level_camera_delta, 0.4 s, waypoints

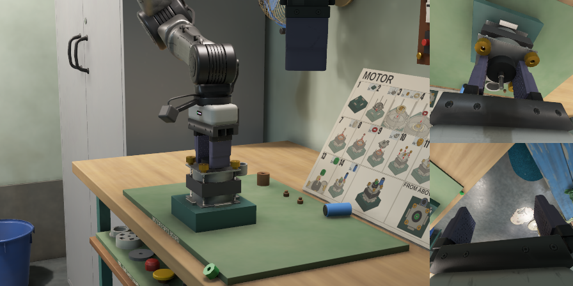R 93 57 708, 0 100 0, -10 0 -99, 94. L -4 290 1216, 0 100 0, -50 0 87, 41. Base. Camera 418, 0 21 98, 100 0 0

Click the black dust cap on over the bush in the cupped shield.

R500500500 L500498500500499500515
